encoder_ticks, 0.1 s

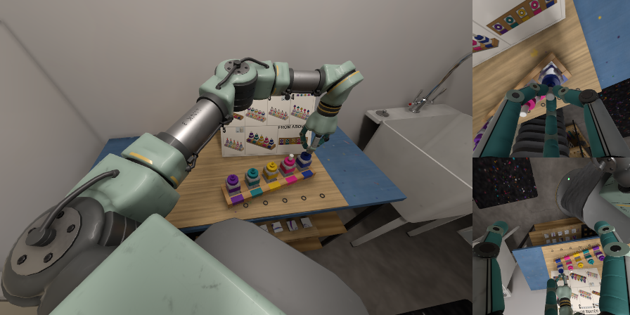R joints -6 138 50 116 -69 115 106, 269 -234 438, 0 0 -100, 0 100 0, 142, tips 0 -82 147, 71 41 147, -71 41 147. L joints 99 9 -100 63 -110 105 -29, 595 39 154, -1 0 -100, 66 -75 0, 8, tips 0 11 145, 11 -7 146, -11 -6 145. Torso joints 344. Base. Head 32 47. Camera 93 41 559, 57 37 -73, 54 -84 0
1982,3614,2612,3373,1262,3358,3249,142,0,-82,147,71,41,147,-71,41,147,3180,2150,907,2766,791,3239,1721,8,0,11,145,11,-7,146,-11,-6,145,344,0,0,2048,2416,2582

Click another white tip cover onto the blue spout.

1982,3614,2612,3373,1262,3358,3249,142,0,-82,147,71,41,147,-71,41,147,3168,2151,907,2771,787,3228,1730,0,1,-2,138,-8,3,133,4,1,136,344,0,0,2048,2416,2582
